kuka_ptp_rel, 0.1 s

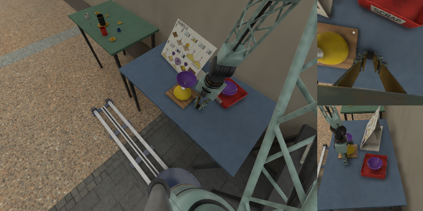R joints -38 41 128 0 11 -144, 498 365 40, 0 0 -100, 3 -100 0, 24. Torso joints 147. Camera 24 258 758, 33 35 -88, 73 -68 0

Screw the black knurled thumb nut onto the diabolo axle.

PTP_REL {A1 -0.01, A2 -0.94, A3 0.10, A4 -0.13, A5 0.77, A6 -1.87}
GRIP(0.0)
